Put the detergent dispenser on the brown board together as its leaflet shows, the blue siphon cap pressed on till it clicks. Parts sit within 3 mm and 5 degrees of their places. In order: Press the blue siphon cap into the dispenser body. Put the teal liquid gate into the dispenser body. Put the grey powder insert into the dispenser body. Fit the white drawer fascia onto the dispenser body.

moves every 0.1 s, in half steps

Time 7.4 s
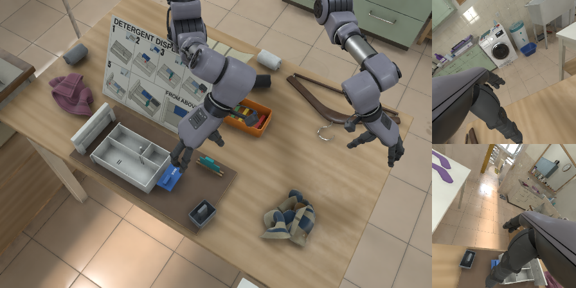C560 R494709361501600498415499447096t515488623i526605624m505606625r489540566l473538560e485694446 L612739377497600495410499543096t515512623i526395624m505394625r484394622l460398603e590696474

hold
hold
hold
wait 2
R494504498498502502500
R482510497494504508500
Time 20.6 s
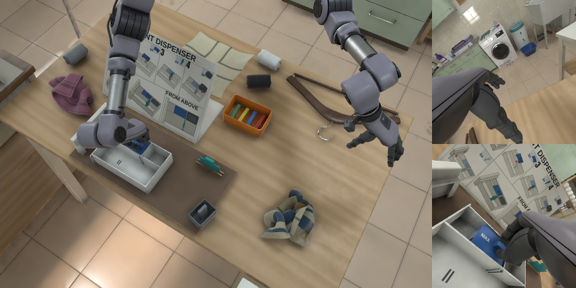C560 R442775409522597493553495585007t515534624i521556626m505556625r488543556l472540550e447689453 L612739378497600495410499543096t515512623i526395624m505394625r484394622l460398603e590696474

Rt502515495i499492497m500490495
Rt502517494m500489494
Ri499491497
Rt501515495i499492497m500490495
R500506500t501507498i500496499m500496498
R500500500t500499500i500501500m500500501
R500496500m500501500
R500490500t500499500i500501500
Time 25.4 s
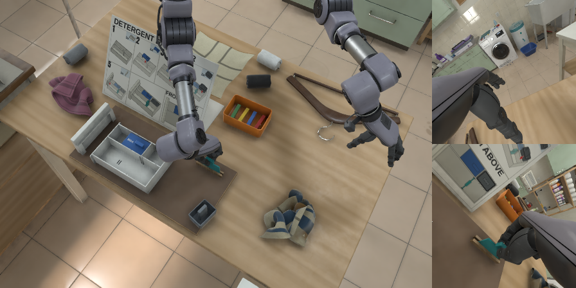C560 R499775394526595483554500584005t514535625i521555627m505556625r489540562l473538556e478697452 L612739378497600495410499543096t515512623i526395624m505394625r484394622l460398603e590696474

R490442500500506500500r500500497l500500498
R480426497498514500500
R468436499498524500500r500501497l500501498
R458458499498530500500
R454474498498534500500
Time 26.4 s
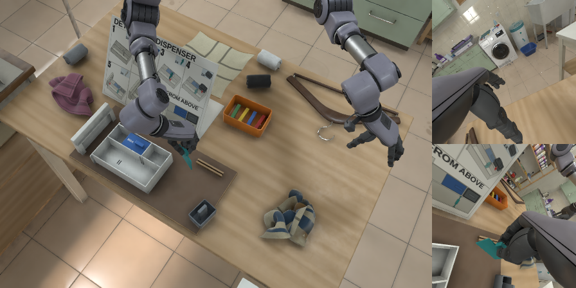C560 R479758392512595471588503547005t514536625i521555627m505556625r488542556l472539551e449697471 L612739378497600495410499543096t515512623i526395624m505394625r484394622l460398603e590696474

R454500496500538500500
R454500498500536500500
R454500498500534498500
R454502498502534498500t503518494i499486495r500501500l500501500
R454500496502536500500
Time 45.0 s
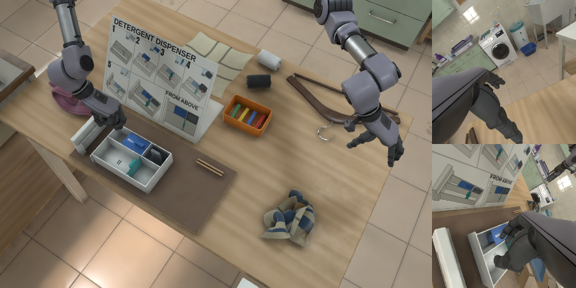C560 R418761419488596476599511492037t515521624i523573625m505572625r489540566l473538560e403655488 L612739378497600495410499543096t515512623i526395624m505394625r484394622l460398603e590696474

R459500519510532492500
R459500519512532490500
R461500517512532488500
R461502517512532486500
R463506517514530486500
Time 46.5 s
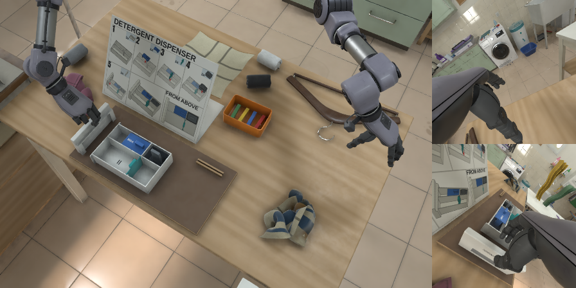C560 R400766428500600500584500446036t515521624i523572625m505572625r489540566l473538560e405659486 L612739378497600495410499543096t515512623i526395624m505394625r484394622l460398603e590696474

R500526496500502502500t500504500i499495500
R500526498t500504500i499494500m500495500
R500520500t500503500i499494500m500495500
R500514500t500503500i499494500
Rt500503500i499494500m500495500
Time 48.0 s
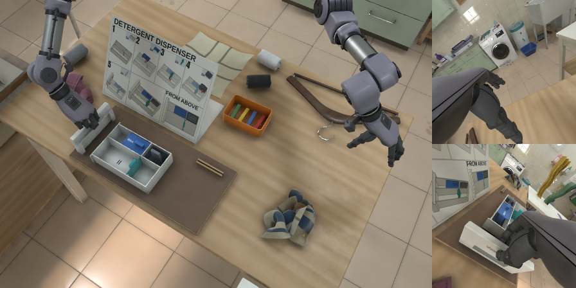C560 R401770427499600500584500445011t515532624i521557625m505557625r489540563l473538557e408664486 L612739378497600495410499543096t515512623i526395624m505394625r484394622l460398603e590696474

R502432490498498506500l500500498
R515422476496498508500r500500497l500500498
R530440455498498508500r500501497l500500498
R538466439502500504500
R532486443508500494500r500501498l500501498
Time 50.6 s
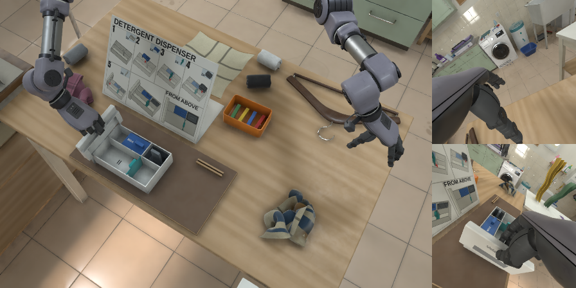C560 R410759414506599508584499447011t515531624i521557625m505557625r488542556l472540551e407663481 L612739378497600495410499543096t515512623i526395624m505394625r484394622l460398603e590696474

R500508502
R500510500
R502510500498500502500
R504510506494498506500
R504508508492498508500
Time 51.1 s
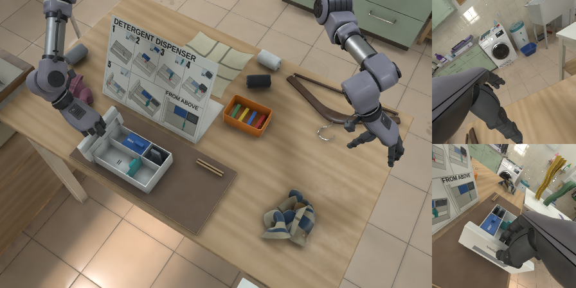C560 R411762415504600506584500445011t515531624i521557625m505557625r488542556l472540551e408664482 L612739378497600495410499543096t515512623i526395624m505394625r484394622l460398603e590696474

R502508508492498506500
R502508506494500504500
R502510502496500502500
R500510500
R500510498
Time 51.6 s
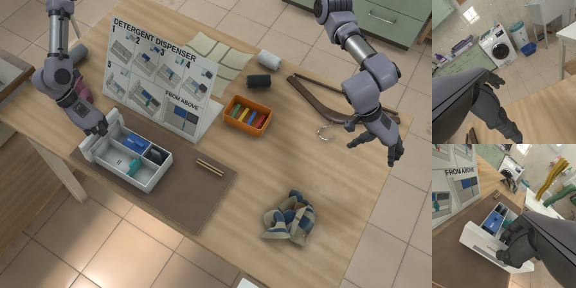C560 R411765416501600501584500446011t515531624i521557625m505557625r488542556l472540551e408664484 L612739378497600495410499543096t515512623i526395624m505394625r484394622l460398603e590696474

R500510500
R500512502
R498510500
R500510498
R500512500
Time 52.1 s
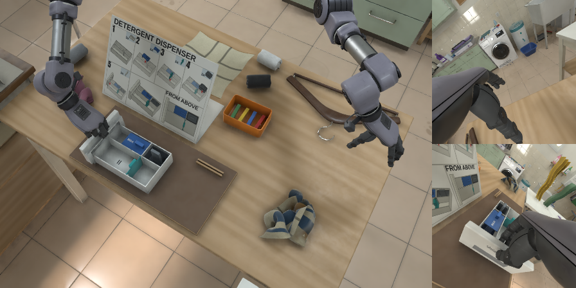C560 R411768416501600501584500446011t515531624i521557625m505557625r488542556l472540551e410668484 L612739378497600495410499543096t515512623i526395624m505394625r484394622l460398603e590696474

R500512500
R500510500
R500510500
R500510500
R500510500
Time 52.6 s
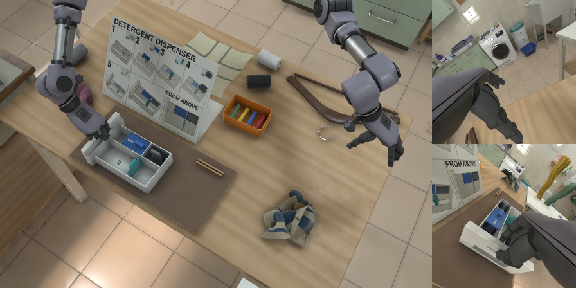C560 R411771416501600501584500446011t515531624i521557625m505557625r488542556l472540551e413671483 L612739378497600495410499543096t515512623i526395624m505394625r484394622l460398603e590696474

R500510500
R500508500
hold
R500500500
hold
R500500500
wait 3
Rt502517495i499490497m500493497
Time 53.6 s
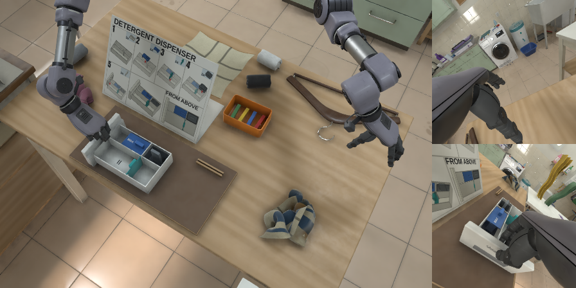C560 R411772416501600501584500446011t515531624i521557625m505557625r488542556l472540551e414672482 L612739378497600495410499543096t515512623i526395624m505394625r484394622l460398603e590696474

R500498500t501506499i500497499m500498499
Rt500499500i500501500m500501500
R500498500
R500492500i500501500m500501500
R500484500t500500499
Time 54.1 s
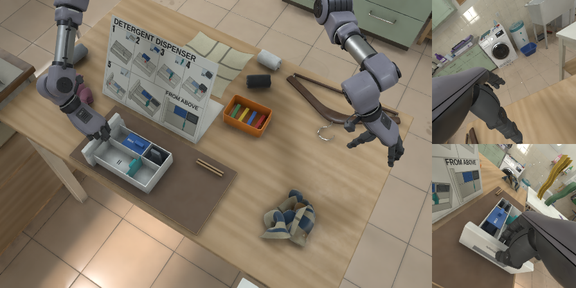C560 R411771416501600501584500446015t515529624i521559626m505559625r488542556l472540551e413671483 L612739378497600495410499543096t515512623i526395624m505394625r484394622l460398603e590696474

R498468500t500498500i500503500m500503500
R498452500t500493500i501508500m500508500r500499503l500499502
R502438504t500491500i501512500m500511500r500499505l500498505
R508432508t500489500i501513500m500513500r500499506l501498506
R512428512t500491500i501511500m500511500r500499506l500499505
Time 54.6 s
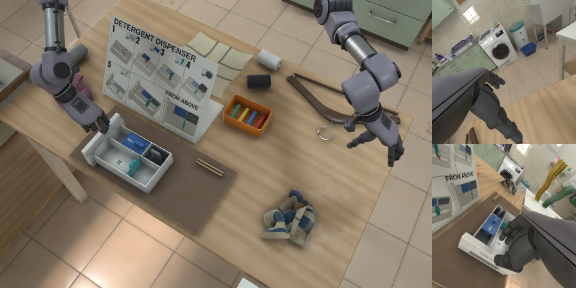C560 R412758417500600501584500446034t515521624i523570626m505570625r488541560l473538555e403654484 L612739378497600495410499543096t515512623i526395624m505394625r484394622l460398603e590696474

R514428514t500495500r500499505l500500504
R514444512t500499500
R510462508
R506480504r500500501
R500492500
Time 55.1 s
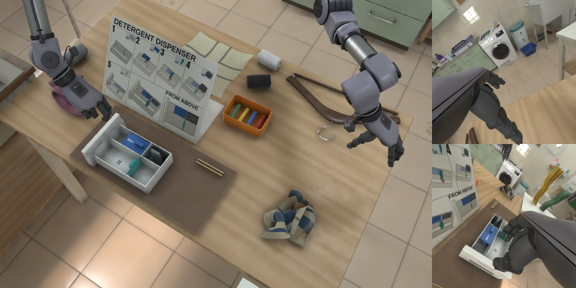C560 R415745420500600501584500446045t515516624i523577626m505577625r489540565l473538559e398626468 L612739377497600495410499543096t515512623i526395624m505394625r484394622l460398603e590696474

hold
hold
hold
hold
hold
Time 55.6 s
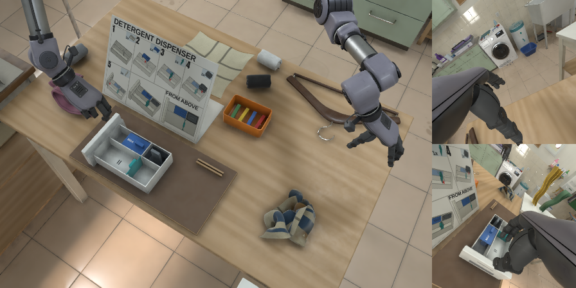C560 R415745420501600501584500446045t515517624i523577626m505577625r489540566l473538559e398626468 L612739378497600495410499543096t515512623i526395624m505394625r484394622l460398603e590696474

hold
hold
hold
hold
hold
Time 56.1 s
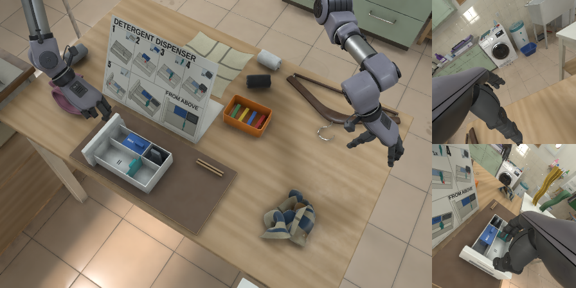C560 R415745420501600501584500446045t515517624i523577626m505577625r489540566l473538559e398626468 L612739378497600495410499543096t515512623i526395624m505394625r484394622l460398603e590696474

done
